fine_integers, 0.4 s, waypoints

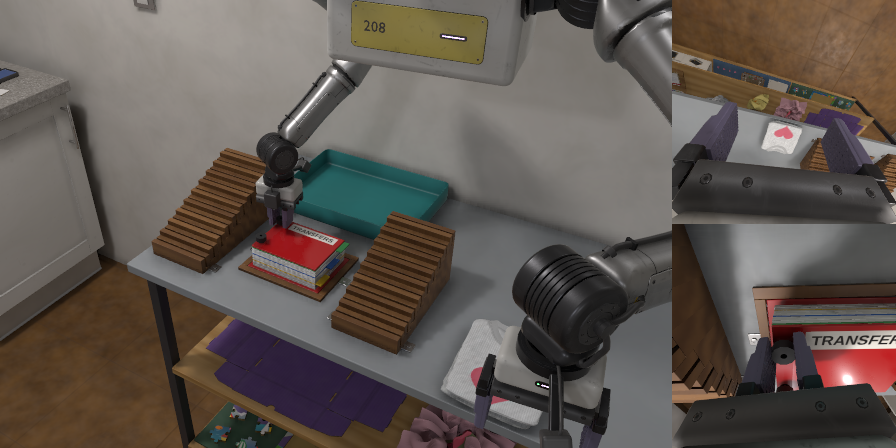R -81 -345 82, 0 0 -100, -4 100 0, 23. L 536 289 387, 0 0 -100, 0 -100 0, 94. Base. Camera 1016 275 943, -75 -33 -57, -40 92 0
-8103,-34469,8176,-610,31366,68,2300,53578,28934,38657,-31416,0,0,9400,0,0,0

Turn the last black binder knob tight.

-8101,-34469,8176,-756,31375,63,4500,53579,28940,38666,-31415,0,0,9400,2,11,1
